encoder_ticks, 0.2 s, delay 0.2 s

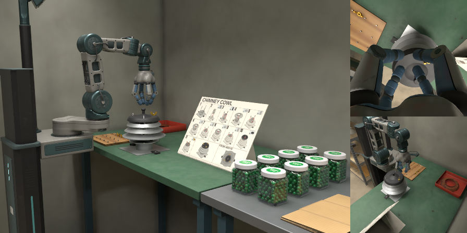R joints 52 -50 -13 115 2 78 100, 425 -143 233, 0 -1 -100, -23 -97 0, 32, tips 0 -25 157, 25 0 157, 0 25 157, -25 0 157. Torso joints 582. Base. Camera -610 -1707 437, 61 78 -15, 78 -62 -1
2644,1474,1898,3356,2065,2935,3187,32,0,-25,157,25,0,157,0,25,157,-25,0,157,582,0,0,2048

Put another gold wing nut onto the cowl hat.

2547,1352,1865,3464,2061,2862,3144,32,0,-25,157,25,0,157,0,25,157,-26,0,158,582,0,0,2048
